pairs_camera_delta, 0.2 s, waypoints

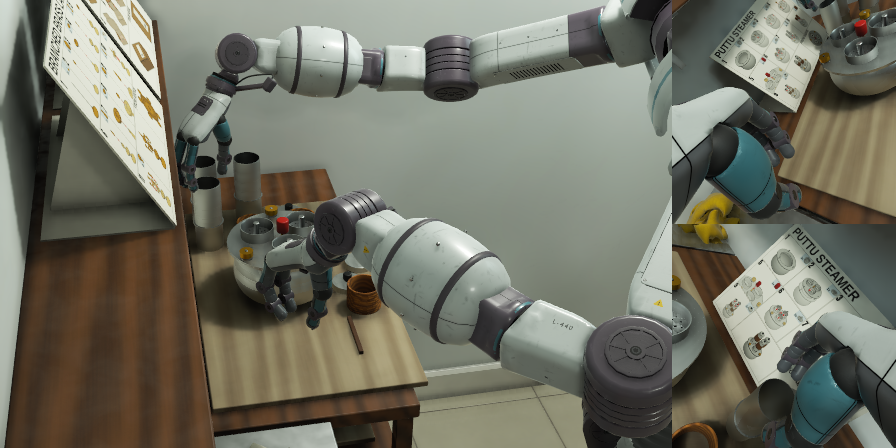R -267 -102 2073, 0 85 52, -68 38 -63, 66, tips 21 15 153, 33 101 155, 9 101 154. L -60 141 1630, 0 85 52, 81 31 -50, 33, tips 22 -31 153, 34 -84 155, 9 -84 154. Base. Camera 1174, 1 -85 -52

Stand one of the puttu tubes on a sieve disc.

R: position x=+0 y=+21 z=+12 grip=+1 thumb thumb_x=+0 thumb_y=-1 thumb_z=+0 index index_x=+0 index_y=+0 index_z=+0 middle middle_x=+0 middle_y=+0 middle_z=+0 | L: position x=+0 y=+0 z=+0 rotation rx=-0.1 ry=+0.1 rz=-0.1 grip=-1 thumb thumb_x=+0 thumb_y=+0 thumb_z=+0 index index_x=+0 index_y=-1 index_z=+0 middle middle_x=+0 middle_y=+0 middle_z=+0 | base forward=+0 left=+0 turn_left=+0.0
